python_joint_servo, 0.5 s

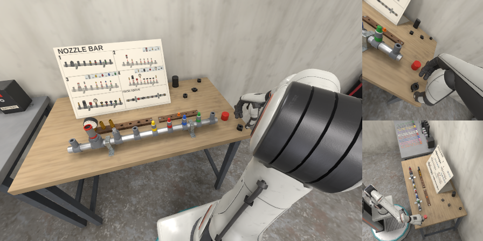R joints 52 1 114 25 55 -90, 459 -325 69, 0 0 -100, 100 -1 0, 55, tips 21 27 177, 33 104 178, 9 103 178, -14 57 94, -30 56 84. Torso joints 347. Base. Camera 19 132 597, 69 -20 -70, -28 -96 0
arm.servo_j([0.916, 0.022, 1.989, 0.442, 0.967, -1.563])
arm.gripper.move(0.055)
arm.move_thumb(0.021, 0.027, 0.177)
arm.move_index(0.033, 0.104, 0.178)
arm.move_middle(0.009, 0.103, 0.178)
arm.move_ring(-0.014, 0.057, 0.094)
arm.move_little(-0.030, 0.056, 0.084)
torso.move(0.347)
base.move(0.000, 0.000, 0.000)

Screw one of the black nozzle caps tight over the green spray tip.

arm.servo_j([0.922, 0.052, 2.010, 0.484, 0.926, -1.610])
arm.gripper.move(0.052)
arm.move_thumb(0.021, 0.030, 0.177)
arm.move_index(0.033, 0.102, 0.178)
arm.move_middle(0.009, 0.104, 0.178)
arm.move_little(-0.030, 0.056, 0.085)
